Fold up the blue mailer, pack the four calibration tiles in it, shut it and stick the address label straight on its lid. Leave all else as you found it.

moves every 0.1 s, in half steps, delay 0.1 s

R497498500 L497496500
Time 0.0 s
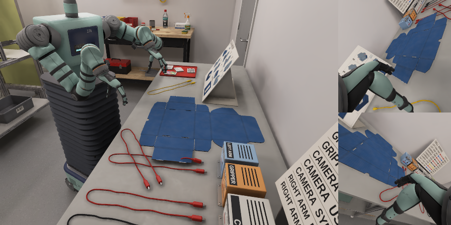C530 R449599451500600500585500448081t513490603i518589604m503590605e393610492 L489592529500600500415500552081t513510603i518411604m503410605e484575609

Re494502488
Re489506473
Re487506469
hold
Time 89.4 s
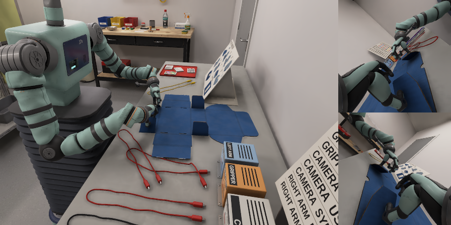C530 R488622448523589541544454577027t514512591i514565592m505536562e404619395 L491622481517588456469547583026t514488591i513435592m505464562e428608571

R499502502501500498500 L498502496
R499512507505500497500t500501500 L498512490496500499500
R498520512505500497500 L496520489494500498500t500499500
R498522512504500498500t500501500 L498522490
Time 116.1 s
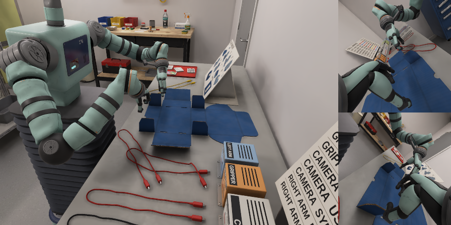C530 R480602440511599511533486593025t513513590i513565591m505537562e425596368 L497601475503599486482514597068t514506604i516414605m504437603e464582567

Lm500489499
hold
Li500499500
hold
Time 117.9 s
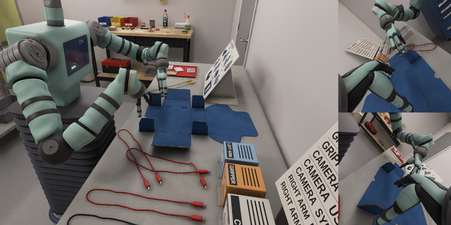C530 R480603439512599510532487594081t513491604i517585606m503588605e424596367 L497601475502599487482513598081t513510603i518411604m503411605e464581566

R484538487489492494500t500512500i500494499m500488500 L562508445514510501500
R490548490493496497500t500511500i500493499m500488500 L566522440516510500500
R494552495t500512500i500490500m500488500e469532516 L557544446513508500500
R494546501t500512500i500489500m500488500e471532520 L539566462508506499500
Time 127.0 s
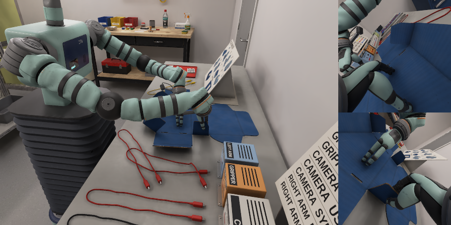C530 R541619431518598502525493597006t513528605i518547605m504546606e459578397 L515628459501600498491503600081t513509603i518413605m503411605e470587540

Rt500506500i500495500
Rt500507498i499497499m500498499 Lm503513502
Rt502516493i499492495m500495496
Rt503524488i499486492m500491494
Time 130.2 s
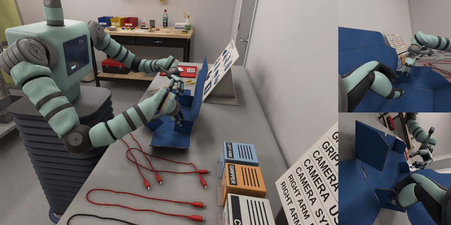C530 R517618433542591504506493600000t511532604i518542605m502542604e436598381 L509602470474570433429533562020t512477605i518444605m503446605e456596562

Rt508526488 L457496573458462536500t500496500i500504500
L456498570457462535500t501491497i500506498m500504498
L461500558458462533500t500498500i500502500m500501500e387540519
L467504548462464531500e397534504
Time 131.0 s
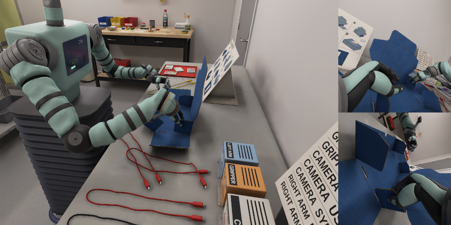C530 R517618433542591504506493600000t511532604i518542605m502542604e436598381 L496604492492524403402517512010t512472605i518449605m503449605e415609575

hold
hold
Rt509526487i498484491
hold
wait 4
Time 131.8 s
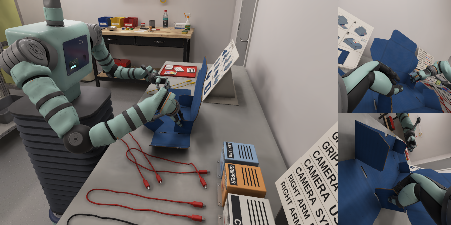C530 R517618433542591504506493600000t511533604i517542605m502542604e436598381 L496605492492524403402517512010t512472605i518449605m503449605e414609574

hold
R498512499 L500506500500504500500
R498518499 L502514501500506500500
R500518497 L504516501
L507514501
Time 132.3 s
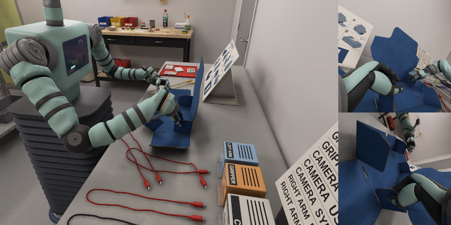C530 R516618433542591504506493600000t512533604i517542605m502542604e435598381 L496607492489524403403517515010t512472605i518449605m503449605e415610574

L517508498
L527502496
L531500494500500500500
L532502495
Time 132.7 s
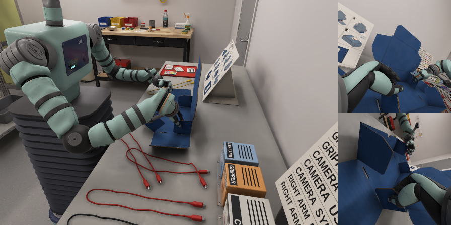C530 R516619433542591504506493600000t512533604i517542605m502543604e435598381 L500609492489524403403517515011t513472605i518449605m503449605e417611572

L534504496
L534506496
L532508495
L531512494t497500499
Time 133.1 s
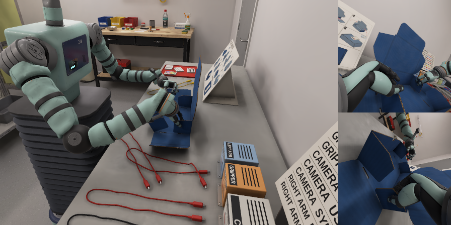C530 R516619433542591504506493600000t512533604i517542605m502543604e435598381 L507610491489523403403517515011t515472605i518449605m503449605e423611569

L529516495t496500499
L528516497
L518512497502498507500t495502500
L507508498503496513500t494502500
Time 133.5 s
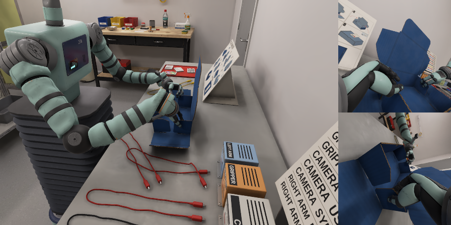C530 R516619433542591504506493600000t512533604i517542605m502543604e435598381 L513613491489523403402516515009t515471604i518449605m503449605e428611565

L502510501
L502512501t495502500
L501512498500500503500t494503501m499497502
Lt494504501m499496502
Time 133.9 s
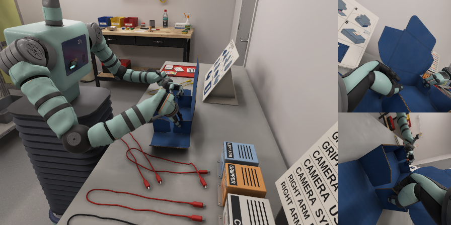C530 R516619433542591504506493600000t512533604i517542605m502543604e435599381 L513613491489524403402512514006t514470604i518449605m504452604e429610566

Lt493505501m499494502
Lt493506501
R503500500500500500500 Lm499493502
Lt492506500m498492502
Lt492506500
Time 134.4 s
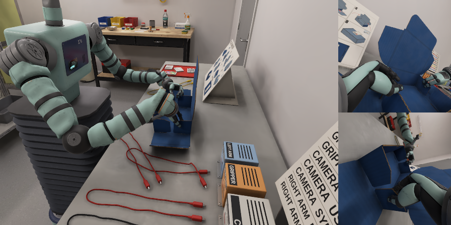C530 R516619433543590504506493600000t512533604i517542605m502543605e435599381 L513613491489524404402511514008t514471605i518449605m504452604e429610566

Rt507525487m502491495 Lm498491502
R502498501500500500500
Lt493507500m498490502
R501500498
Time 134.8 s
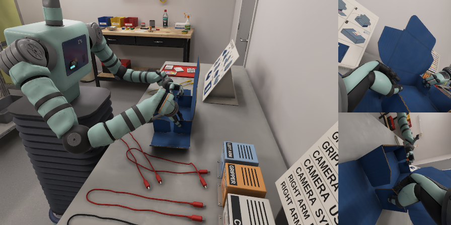C530 R516619434543590504505493600000t512533604i517543605m502543605e435599381 L513613491489524404402511514008t513471604i518449605m504452604e429610567

R501500498 Lt493507500m497490503
Lm497490503
Lt492508501m497489503
Rt504514495i499491496m502494497
Rt500501500i500499500m500499500 Lm497489503
Rt500499500i500501500m500501500 Lt492508501
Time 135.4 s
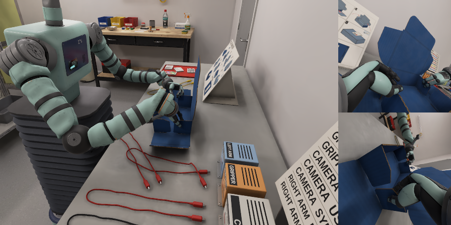C530 R516619433543590504505493600000t512532604i516543605m502543605e435599381 L513613491489524404402512514009t513472604i518449605m504450605e429610567

Rt501499500i501501500m499502500 Lm497489503
Rt501499499i500502499m500502499 Lm497489503
Rt501498500i500503500m500503500
Rt501492500i500510500m500510500
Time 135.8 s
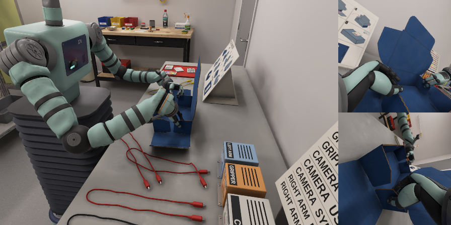C530 R516619433543590504506493600002t512530604i517545605m501545604e435599381 L513613491489524404402512514011t513473605i518449605m503449605e429610567

Rt501490500i501511500m500511500 Lt493507500
Rt500494500i501508500m501509500
Rm502504500
Ri500502501m502501501 Lt492507499
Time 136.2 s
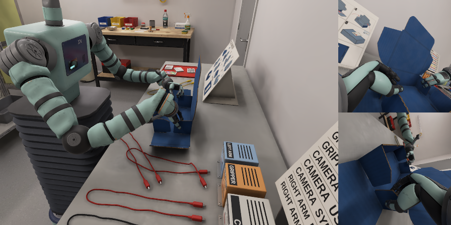C530 R516619433543590504506493600021t513522604i518555605m502556605e435599381 L513613491490524404402512514011t513472605i518449605m503449606e429610567

hold
R504482498507510508500t500495500i500505500m500505500
R508448496520528523500t500490500i500510500m500511500
R506428487529542534500t500488500i500512500m500513500 Lt492508501
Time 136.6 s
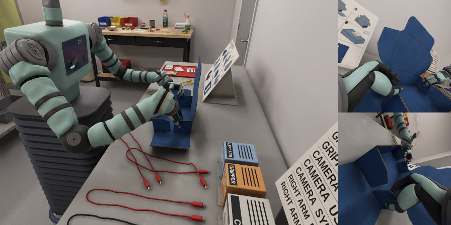C530 R516616433539592505512490599026t512520604i518559605m503559605e435598381 L513613491489524404402512514010t513472604i518449605m503449606e429610567

R498432468534546535500m500509500
R489452447534546535500 Lm497491502
R479480427534544535500
R475498413534544535500e444506455
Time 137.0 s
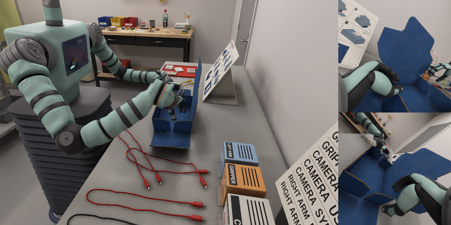C530 R513603423515596521553474580047t512510604i518569606m503570605e432593371 L513613491489524404402512514011t513473604i518449605m503449606e429610567

R473504406534546535500e440508457
R471506402534546535500e437502454
R470508404532546536500e437496457
R472510411532544536500
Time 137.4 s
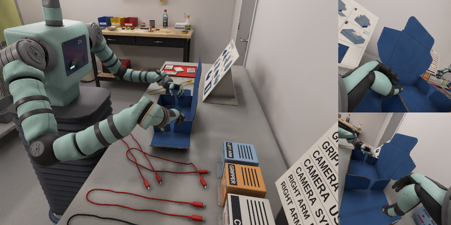C530 R506604405503591540580474553048t512509604i518569606m503570605e422594364 L513613491489524404402512514011t513472604i518449605m503449606e430610567

R476516422532544534500
R482542442524534527500
R491582472512516514500 Lm497492501
R498596496
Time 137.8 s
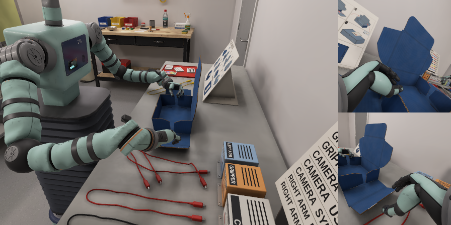C530 R501611390498581558596485524048t512509604i518569606m503570605e410594358 L513612491489524404402512514011t513472604i518449605m503448606e429610567

R501578506
R502548507
R503524505
Lt492507501
